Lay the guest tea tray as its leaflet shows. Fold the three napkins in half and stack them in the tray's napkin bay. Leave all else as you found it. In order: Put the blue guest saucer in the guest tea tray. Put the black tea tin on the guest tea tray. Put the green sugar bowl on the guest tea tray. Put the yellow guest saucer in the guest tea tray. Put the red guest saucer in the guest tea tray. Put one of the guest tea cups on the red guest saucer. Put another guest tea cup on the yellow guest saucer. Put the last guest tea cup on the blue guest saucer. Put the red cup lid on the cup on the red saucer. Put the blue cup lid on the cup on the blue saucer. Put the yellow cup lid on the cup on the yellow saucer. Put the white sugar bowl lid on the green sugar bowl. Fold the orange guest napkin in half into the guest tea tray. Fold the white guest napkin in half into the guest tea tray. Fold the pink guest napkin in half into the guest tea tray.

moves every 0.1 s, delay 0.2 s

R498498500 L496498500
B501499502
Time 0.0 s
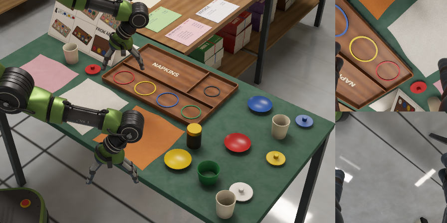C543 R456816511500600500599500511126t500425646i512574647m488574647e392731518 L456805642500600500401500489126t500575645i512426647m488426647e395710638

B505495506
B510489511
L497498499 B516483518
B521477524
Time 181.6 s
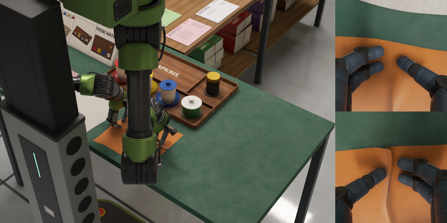C543 R491848579499600498439498421016t500484643i512517644m488517644e481769482 L453847609499600499562502579020t500518643i512480645m488481645e358777601

Rt500491501i500508501m500507501 Lt500511502i500493501m500492501
Ri500507501 Lt500511502i500494501
Rt500494501m500505500 Lt500511502
hold
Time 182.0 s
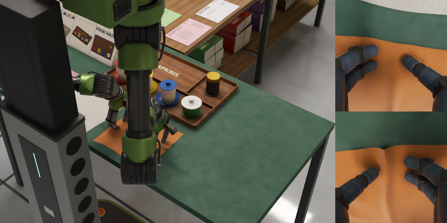C543 R491847579499600499439498421035t500474645i512526647m488526647e481769482 L453847608499600499562502579034t500524645i512474647m488473647e358777601

hold
Ri500503500m500501500 Lm500501500
Rm500497500 Lm500503500
Rt500497501i500502500 Li500499501m500504500
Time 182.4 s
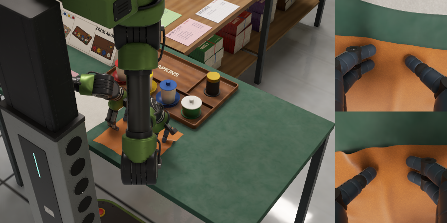C543 R491847579499600499439499421041t500471645i512529647m488530647e481769482 L453847608499600499562502579040t500528645i512472647m488470647e358777601

hold
Rt500498501i500499500m500498500
Rm500498500 Li500499500
Ri500497500
Rt500499501 Li500499500
Li500501500
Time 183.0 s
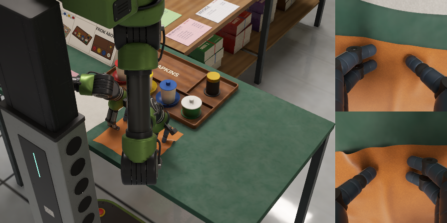C543 R491847579499600499439499421040t500471646i512529647m488527647e481769482 L453847608499600499562502579038t500528645i512472647m488473647e358777601

hold
R500503500
Rt500499500 Lt500506502
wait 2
R500502500t500500501 L500502501
hold
Ri500499500 L500503501t500506501
R500503500
hold
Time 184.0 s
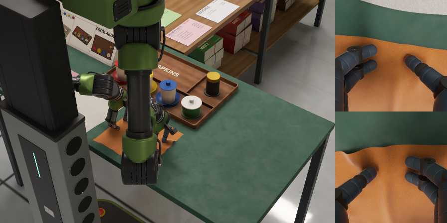C543 R491847579499600499439499421037t500472646i512527647m488526647e482769482 L453847608499600499562501579038t500528646i512473647m488474647e358777601

Rt500500499
R500502499
hold
R500502500 L500502501
Rt500501500m500501500
R500503500i500501500 L500503501
Lt500506500
Rt500501501
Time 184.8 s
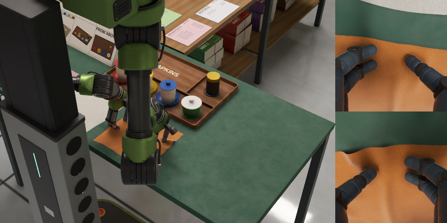C543 R491847579499600499439499421037t500472645i512526646m488526647e481769482 L453847608499600499562501579037t500528646i512473647m488474647e358777601

R500502499
Rt500501501 Lt500505501i500501500
Lt500504501
hold
R500503499t500501500
hold
Lt500503501
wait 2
L500503501i500502499
Lt500503501
hold
Lt500503501
Li500499501
hold
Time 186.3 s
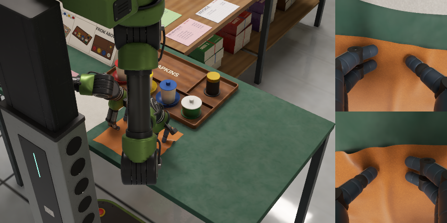C543 R491847579499600499439499421037t500473646i512527646m488527647e481769482 L453847609499600499562501579037t500528645i512474647m488473647e358777601

hold
Lt500503502
L500502500
hold
L500503500t500503501
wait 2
Rt500501499
Lt500503500
L499502500
Rt500501500
L500502500
R500503499 L500503500
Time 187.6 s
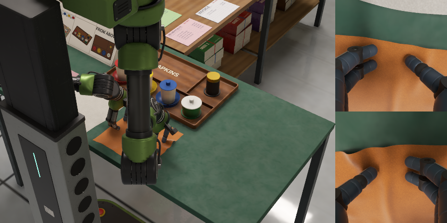C543 R491847579499600499439499421037t500472645i512527646m488526646e481769482 L453847609499600499562501579037t500528646i512474647m488473647e358777601

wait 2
R500502499i500500501
Rt500501501
R500503499
Li500500499
R500503499 L500502500
Lt500502500
hold
R500502499 L500503500i500500501
hold
Lt500501501
R500503499
Rt500499500i500500499
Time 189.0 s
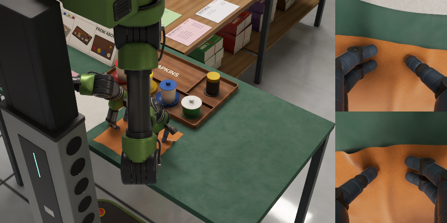C543 R491847579499600499439499421037t500473646i512527647m488527647e481769482 L453847609499600499562502579037t500528645i512474647m488473647e358777601

hold
hold
R500502499 L500502500
hold
hold
R500503499 L500503500
hold
Li500500499
hold
R500502499
L499502500
hold
R500503499 Li500500501
L500503500
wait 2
R500502499
hold
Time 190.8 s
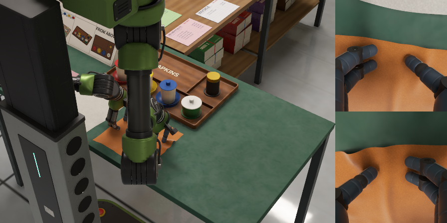C543 R491847579499600499439499421037t500472645i512526646m488527647e481769482 L453847609499600499562501579037t500528646i512473647m488473647e358777601

R500503499
hold
L499502500
hold
R500502499
L500503500
hold
R500503499 Li500500499
hold
hold
hold
R500502499 Li500500501
hold
hold
R500503499 L499502500
hold
hold
Rt500499501 L500503500
R500502499
hold
R500503499
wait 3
R500502499
Li500499499
L500502500
hold
hold
L499503500i500500501
Rt500499500
hold
hold
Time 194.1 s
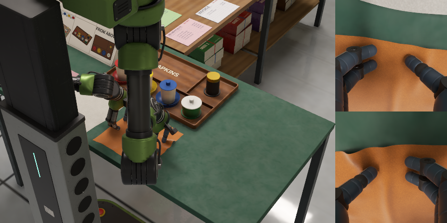C543 R491847579499600499439499421037t500472646i512526646m488527647e481769482 L453847609499600499562501579037t500528646i512473647m488473647e358777601

Li500501500
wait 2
L500502500
hold
Rt500500499 L500503500
Rt500501500 Lt500501501
Rt500501500
R500502500
hold
L499503500
R500503499 L499502500
Rm500499500
Rt500500501 L499503500t500502500
hold
R500502499
hold
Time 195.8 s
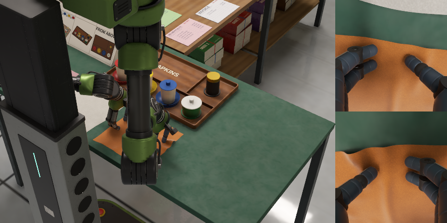C543 R491847579499600499439499421036t500473645i512526646m488527647e481769482 L453847609499600499562501579037t500528646i512474647m488473647e358777601

hold
R500503499t500499500
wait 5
Rm500501500
hold
Lt500501501
Lm500500499
hold
Li500499500
Lt500501500
Lm500500501
hold
Rt500498501 Li500501500
hold
hold
L500503500
hold
hold
Lm500499500
Lt500501501
hold
hold
hold
L499502500i500499500
hold
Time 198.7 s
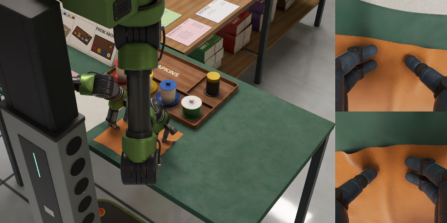C543 R491847579499600499439499421037t500473645i512526646m488527646e481769482 L453847609499600499561501579037t500527646i512473647m488473647e358777601

L499503500
hold
hold
R500502499 Li500501500
hold
R500503499
hold
hold
hold
hold
R500502499
hold
hold
hold
L500502500
hold
L500503500t500502500
hold
hold
hold
hold
Rt500499500
Lm500501500
hold
R500502500
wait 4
R500503500
Li500499500
Lt500501501
Rm500499500
R500502499t500499501
hold
hold
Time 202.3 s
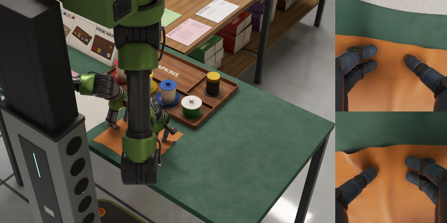C543 R491847579499600499439499421037t500472645i512526646m488527646e481769482 L453847609499600499561501579037t500527645i512473647m488474647e358777601

hold
R500503500 Lt500502501
hold
hold
hold
R500502499
hold
hold
L499502500
Lt500503501
Rt500499500 L499503500
Lm500499500
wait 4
Lt500503500
hold
L500502500
L500502500
Li500501500
L500503500t500502501
hold
R500503500
hold
hold
R500502499
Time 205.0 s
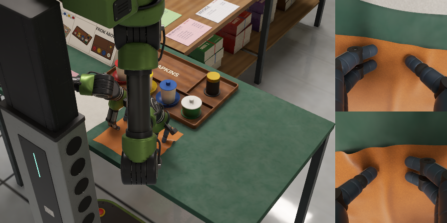C543 R491847579499600499439499421037t500472645i512526646m488526646e481769482 L453847609499600499561501579037t500528645i512474646m488473647e358777601

L499502500
hold
hold
R500503499 L500503500
hold
Rt500500501
hold
hold
R500502499
hold
hold
R500503499 L500502500
hold
Rt500499500
L500503500
R500502499
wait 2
R500503500 Lt500502501
L499502500
hold
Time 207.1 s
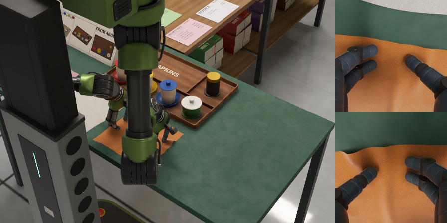C543 R491847579499600499439499421037t500472645i512526646m488526646e481769482 L453847609499600499561501579037t500528646i512474646m488473647e358777601

R500502499
L500503500
Lt500501500
hold
R500503499
hold
Li500499500
Rt500499501
hold
R500502499
Lt500501501
hold
Lm500501500
hold
R500503500 L499503500
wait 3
R500502499
hold
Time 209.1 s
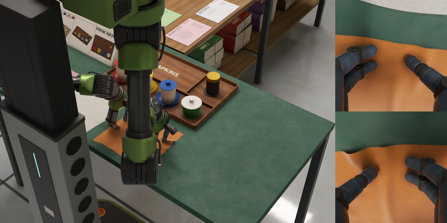C543 R491847579499600499439499421036t500473646i512526646m488526646e481769482 L453847609499600499562501579037t500527646i512473646m488474647e358777601

hold
hold
L499502500
Rt500498500
L499503500t500502500
hold
hold
hold
Rt500499500 Lm500499500
hold
hold
Lt500501501
R500502500
hold
R500503499t500499501
hold
hold
hold
hold
R500502499
hold
hold
R500503500
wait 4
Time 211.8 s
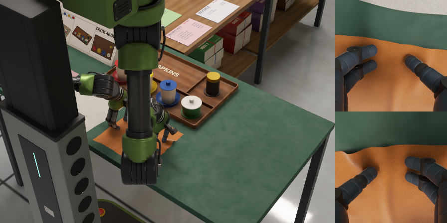C543 R491847579499600499439499421036t500473645i512527646m488526646e481769482 L453847609499600499562501579037t500528646i512473646m488473647e358777601

R500502499
hold
hold
R500503499
Rt500505500i500496500m500495500
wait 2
Rt500506500i500496501m500495500
Ri500496500m500495500
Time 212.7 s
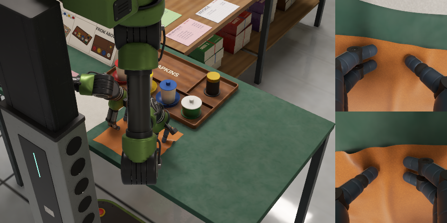C543 R491847579499600500439499421032t500474646i512524646m488523646e481769482 L453847609499600499562501579037t500527646i512473646m488473647e358777601

R499503498i500496500
Rt500507499i500495500m500495500
R499503498i500495500m500495500
Rt500507499m500495500
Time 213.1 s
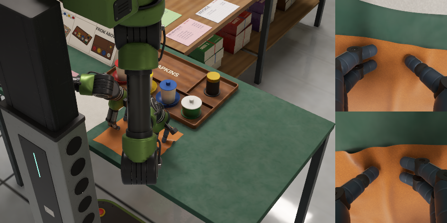C543 R492847579499600500439499421027t500475646i512520646m488518646e481769482 L453847609499600499562501579037t500527646i512473646m488473647e358777601

R499502498t500506499i500495500m500495500 Lt500502501
Rt500506500i500495500m500495500
R499503498i500495500m500495500
Rt500505500i500495500m500495500
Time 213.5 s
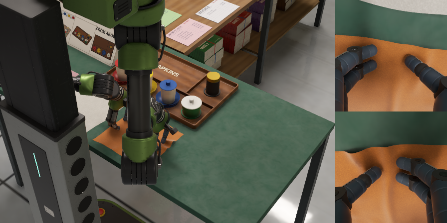C543 R491847579499600499439499421017t500479646i512515647m488512647e481769482 L453847609499600499562501579037t500527646i512473646m488473647e358777601

Rt500506499i500495500m500495500
Rt500507499i500495500m500495500
R499503498i500495500m500495500
Rt500507500i500495500m500495500
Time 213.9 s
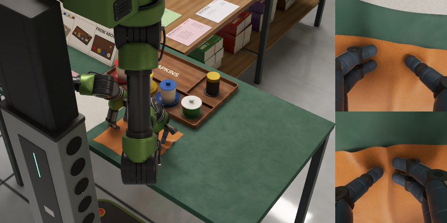C543 R491847579499600499439499421010t500481646i512509647m488507647e481769482 L453847609499600499562501579037t500527646i512473646m488473647e358777601

Ri500495500m500495500 L499502500
Rt500506500i500494500 Lt500503500
Rt500508499 L499503500
Rt500508499
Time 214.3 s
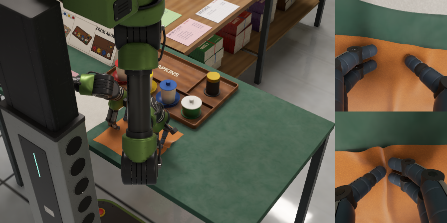C543 R491847579499600500439499421001t500484647i512504647m488502647e481769482 L453847609499600499562501579037t500527646i512473646m488473647e358777601

Rt500509499
R499503497t500509498
Rt500510498
R499503497t500506498i500497499m500498499 Lt500502501
Rt500518491i500488494m500488494
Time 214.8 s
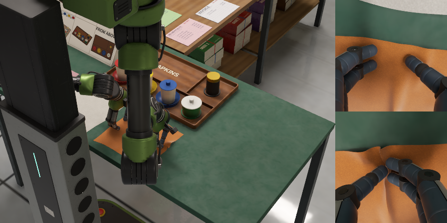C543 R491846579499600500439499421000t500487648i512502648m488501647e481769482 L453847609499600499562501579037t500528645i512473646m488473647e358777601

Rt500529482i500479487m500479487
Rt500535476i500473483m500474483
hold
hold
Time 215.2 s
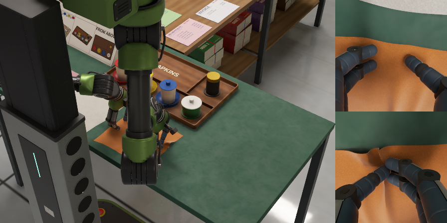C543 R491847579499600499439499421000t500490646i512501647m488500646e481769482 L453847609499600499562501579037t500528645i512473646m488473647e358777601

Rt500533478
R500503499
hold
hold
Lt500502501
L500503500
hold
hold
R500502499
hold
R500503499m500476485
hold
L499502500
hold
R500502499 L499503500
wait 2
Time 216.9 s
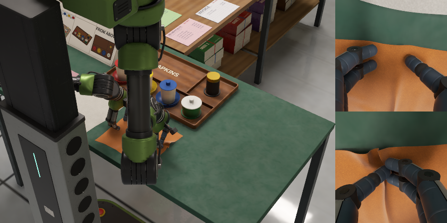C543 R491847579499600499439499421000t500491646i512501647m488500646e481769482 L453847609499600499562501579037t500528646i512473646m488473647e358777601

R500503499
hold
hold
hold
hold
hold
R500502499 L500502500
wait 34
Lt500502500
hold
hold
hold
L499503500
hold
Lt500502501
hold
hold
hold
hold
L500502500
hold
L500503500
hold
hold
Lt500502501
L499502500
hold
L499503500
hold
hold
hold
hold
hold
L499502500
hold
L499503500
hold
hold
hold
hold
hold
hold
hold
hold
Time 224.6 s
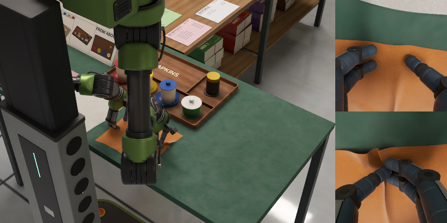C543 R491847579499600499439499421000t500491646i512501647m488500646e481769482 L453847609499600499562501579037t500528646i512473646m488473647e358777601

hold
L500502500
hold
L500503500
hold
hold
hold
hold
L499502500
hold
L499503500
hold
hold
hold
hold
hold
hold
hold
hold
hold
hold
hold
L499502500
Lt500502500
L499503500
hold
hold
hold
hold
Lt500501501
Li500501500
hold
hold
hold
hold
hold
hold
hold
hold
hold
hold
hold
hold
hold
hold
hold
hold
hold
hold
Lt500501501
hold
hold
hold
hold
Lt500501500
hold
Li500499500
hold
hold
hold
hold
hold
hold
hold
hold
hold
hold
hold
Lt500501501
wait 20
Lt500502500
hold
hold
hold
hold
hold
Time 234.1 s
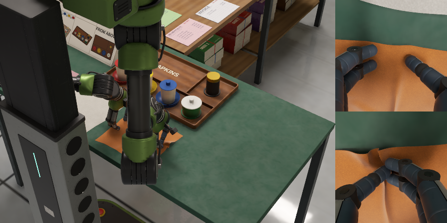C543 R491847579499600499439499421000t500491646i512501647m488499646e481769482 L453847609499600499562501579037t500528645i512473646m488473647e358777601

hold
hold
hold
Lt500501501
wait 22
L500499500500500500500
Lt500506500i500496500m500496500
Lt500507500
hold
Lt500503500
Lt500499500
Ri500476484
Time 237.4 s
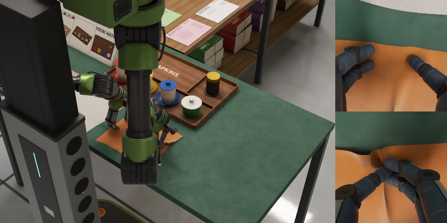C543 R491847579499600499439498421000t500492645i512500646m488498645e481769482 L453847609499600499562501579046t500533646i512470646m488470647e358777601

L499500500t500498500
hold
hold
L500500500
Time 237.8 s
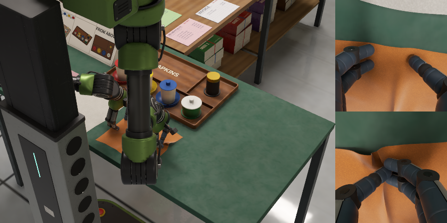C543 R491847579499600499439498421000t500492645i512499646m488498645e481769482 L453847609499600499562501579046t500533646i512469646m488469647e358777601

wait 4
L502498499
L505497498
L507496497
L507497497
L506500497
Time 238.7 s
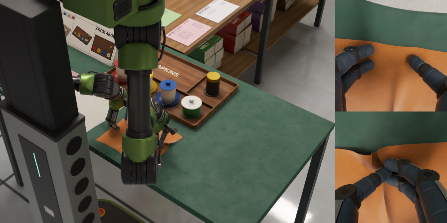C543 R491847579499600499439498421000t500492645i512499646m488498645e481769482 L454846608499600499562501579046t500532646i512469646m488469647e358777601

L505503497
hold
L502502499
hold
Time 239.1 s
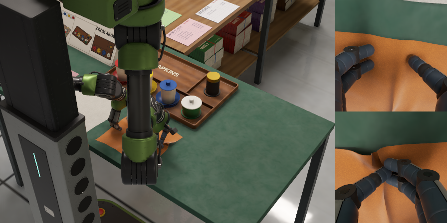C543 R491847579499600499439498421000t500492645i512499646m488498645e481769482 L456846607499600499562501579046t500532646i512469646m488469647e360778602

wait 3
L500501500
L500502500
L500503500
L500503500
hold
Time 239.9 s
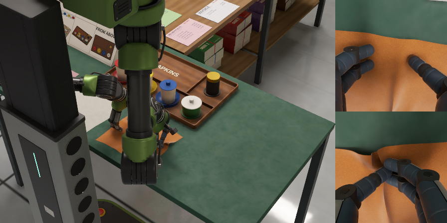C543 R491847579499600499439498421000t500492645i512499646m488498645e481769482 L456847607499600499562501579046t500532646i512469646m488469647e361778602

hold
hold
Lt500495500i500505500m500505500
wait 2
Lt500501500i500505500m500505500
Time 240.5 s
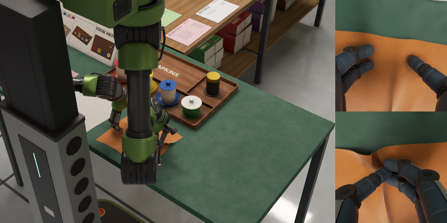C543 R491847579499600499439498421000t500492645i512499646m488498645e481769482 L456847607500600500562500579045t500531645i512470646m488470647e361778602

Lt500501500i500504500m500505500
Li500504500m500505500
L499502499i500504500m500505500
Li500504500m500506500
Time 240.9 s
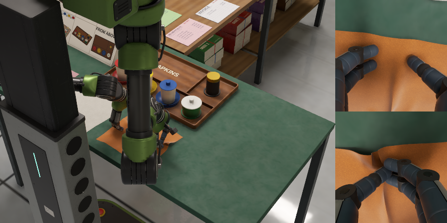C543 R491847579499600499439498421000t500492645i512499646m488498645e481769482 L456847607500600500561500579039t500531645i512476646m488474647e361778602

Li500504500
Li500504500m500503499
Li500504500m500501499
Li500504500
Li500504500
